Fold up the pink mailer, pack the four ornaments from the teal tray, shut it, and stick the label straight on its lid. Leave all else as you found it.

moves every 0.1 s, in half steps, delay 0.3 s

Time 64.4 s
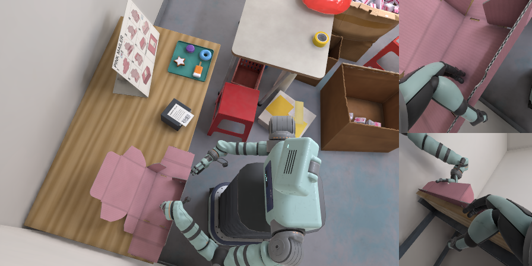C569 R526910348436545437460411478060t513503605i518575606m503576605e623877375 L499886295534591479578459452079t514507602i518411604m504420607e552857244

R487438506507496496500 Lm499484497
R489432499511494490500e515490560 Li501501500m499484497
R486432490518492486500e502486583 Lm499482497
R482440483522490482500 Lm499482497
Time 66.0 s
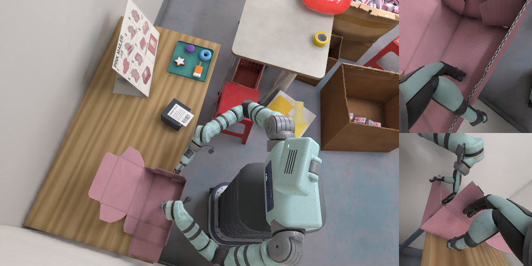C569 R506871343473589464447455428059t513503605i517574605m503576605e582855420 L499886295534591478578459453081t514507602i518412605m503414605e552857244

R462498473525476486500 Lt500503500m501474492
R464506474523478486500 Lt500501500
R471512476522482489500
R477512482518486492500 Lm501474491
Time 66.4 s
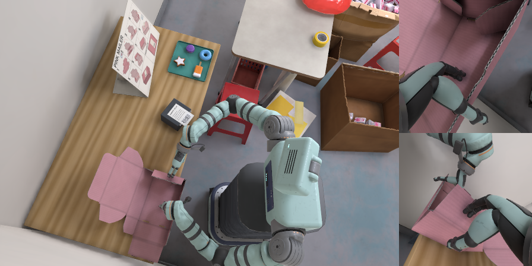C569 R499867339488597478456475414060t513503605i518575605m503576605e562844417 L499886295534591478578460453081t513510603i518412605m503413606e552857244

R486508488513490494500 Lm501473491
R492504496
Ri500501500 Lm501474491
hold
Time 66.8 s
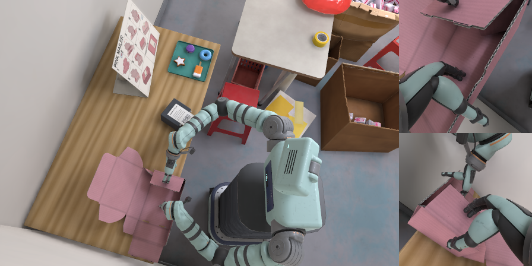C569 R494869335497600492467491406062t513503605i518578605m503576605e552839410 L499886295534592478578460453081t513511603i518412605m503412605e552857244

Ri500499501
Lm501480493
Ri500498501 Lm501482494
Lm501485495
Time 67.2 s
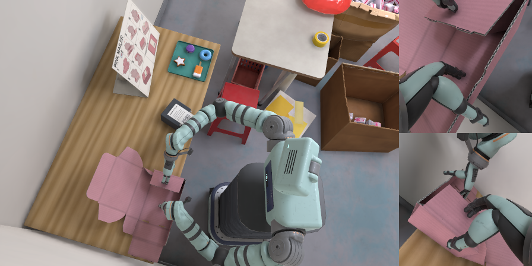C569 R493870335498600493468493406062t513503605i518579605m503575605e551839410 L499886295533592478579460453081t513511603i518412605m503406604e552857244

Ri500498500 Lt500499500m501488497
Ri500497500 Lm502491498
Lt500498500m502495500
Ri500497500 Lt499500500m502498501
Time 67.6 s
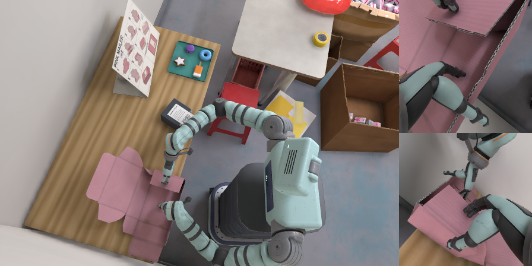C569 R493870335498600493468493406061t513503605i518578606m503575605e551839410 L499886295533592479579461453081t513511603i518412605m503400602e552857243

Ri500497500 Lm503502502
Lm503505503
Ri500497500 Lm503507504
Lt500498500m503510504
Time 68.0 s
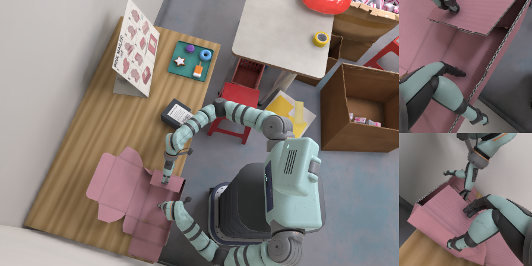C569 R493870335498600493468493406061t513503605i518577605m503575605e551839410 L498886295532592479579462453081t513510603i518412605m503396602e552857243

Lt500497501m503512505
Ri500498500 Lt500496501m503514505
Lm503517505
Lt501495502m503519505
Lm503521505
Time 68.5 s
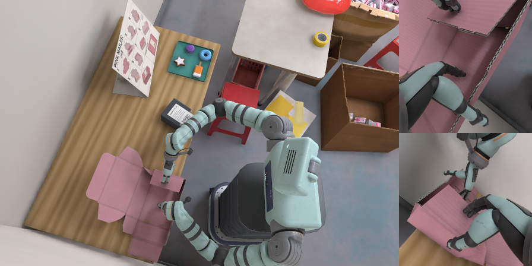C569 R493870335498600493468493406060t513503605i518575605m503575605e551839410 L498886295532592479579462453081t513511603i518412605m503398602e552857243

Lt501495501m502521504
Rm500501500 Lm501518503
Ri500501500
hold
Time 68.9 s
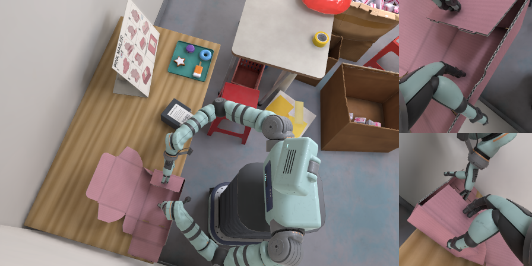C569 R493870335498600493468493406059t513503605i518574605m503575605e552839410 L498886296533592479579461452081t513509604i518412605m505408605e552857244

Lm499495500
L501504497498500494500t499496502i500504501m499502499
L496490501494498487500t499498501i500510501m498501498
Rm500501501 L493476504491496486500t499499500i500513501
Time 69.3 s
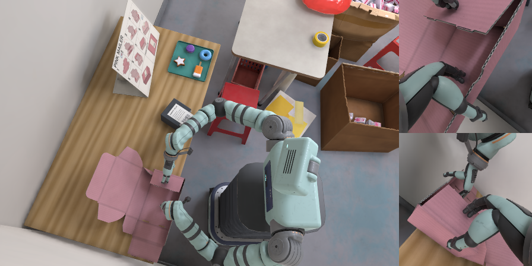C569 R493870335498600493468493406060t513503605i518574605m504576605e552839410 L499886295534592479578460452075t514505604i518411604m505423607e552857244

R501500497 L499468503500498500500t499501499m499504499
Ri500501501 L510468499509498514500t500495501i500499500m500503500
Ri500501500 L517472494514498523500t500480501i500506501m500508500
L520474496516500529500t500498500i500502500m500501500
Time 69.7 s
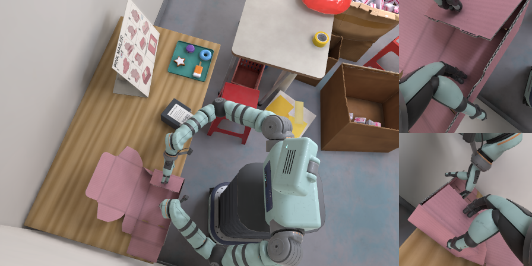C569 R493870335498600493468493406060t513503605i518575605m504576605e552839410 L498883296540589477576454455068t513503605i518423606m503423605e549854246

L521476499514502531500t500501499i500501499
L522474503514502531500t500505499i500499499
L523472513512502530500t500500499i500500499
L523472520508502531500
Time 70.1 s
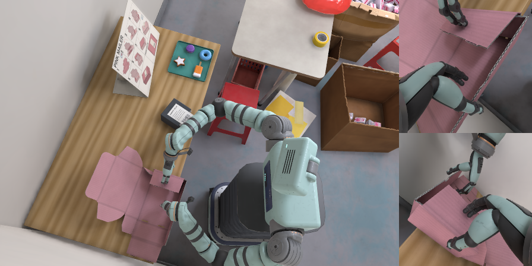C569 R493870335498600493467493406061t513503605i518576605m503576606e552839410 L500878296522597486583474452054t513494606i518427606m503428605e556859239

L522472522509502533500t500497500i500501500
Rm500500499 L523472524509502533500t500490500i500508500m500504500
L523476532509502533500t500499500i500500501m501500500
Rm500499500 L525482544509502533500i500499500m500499500
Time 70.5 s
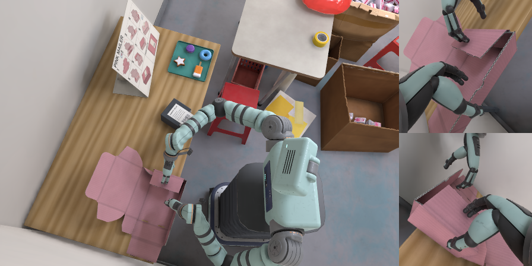C569 R493870335498600493467493406061t513503605i518576605m503576606e552839410 L504872299498600494586499449058t513496605i518426605m503427605e562864236

Rm500499500 L525492563507504534500m500498500
L525500576504506532500
L520508575502504527500
L512516568502502520500
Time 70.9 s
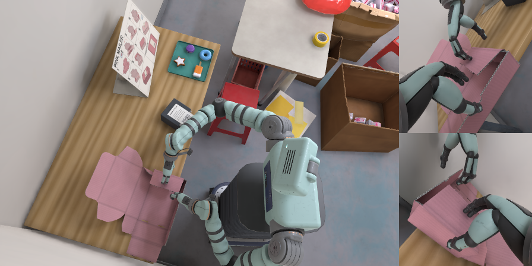C569 R493870335498600493467493406061t513503605i518576605m503576605e552839410 L508868308473596501582524448054t513494605i518427606m504427605e567867238

Ri500499500 L499520549502502512500
L489520531
L482516516
L482514508e482488497
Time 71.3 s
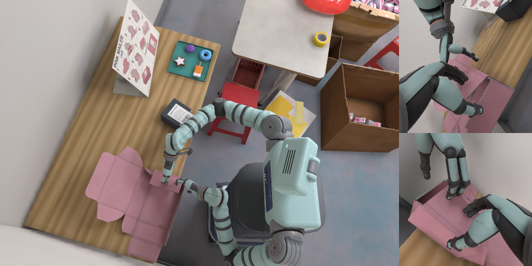C569 R493870335498600493467493406061t513503605i518576605m503576605e552839410 L511870324456590503575539447056t513495605i518427605m503427605e568869245

L488516502e487492494
L496514499t500499500
L499508498t500498500
hold
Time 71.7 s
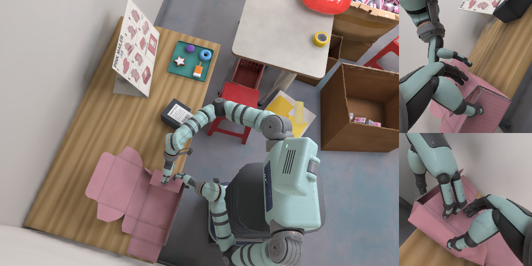C569 R493870335498600493467493406060t513503605i518576605m503575605e552839410 L507875328455589503575540447057t513496605i518427605m503427605e565867246

hold
R499494517500506494500 Lt500498500m501502501
R497490537502512487500
R494488552502516480500
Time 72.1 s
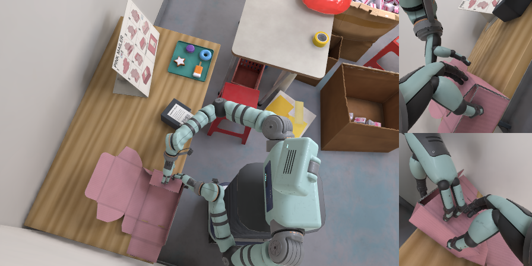C569 R493870335498600493467493406060t513503605i518575605m503575605e552839410 L507876328454589504574541447058t513496604i518426605m503425605e566867246

R493490561501520477500
R493496551495524478500 Li500501500m501503501
R495504535490528482500 Lt499497500
R497510528488528483500
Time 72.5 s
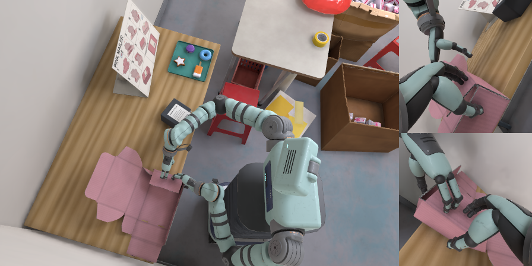C569 R493869344509599494458498409060t513503605i518575605m503575605e552835415 L507876328454589504574541447057t513496604i518426605m503425605e566867246

R496510527487528481500
R491512524485526480500 Lm501503501
R485516524483522480500
R475520521481518479500
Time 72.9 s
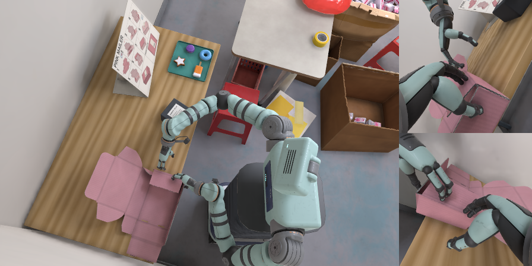C569 R492870352521596483440499420060t513503605i518575605m503575605e556835419 L507876328454589504574541447057t513495604i518426605m503425605e566867246

R466522519478514478500
R464522518476512478500 Lm501504501
R464524518476512478500
R463524516476514478500
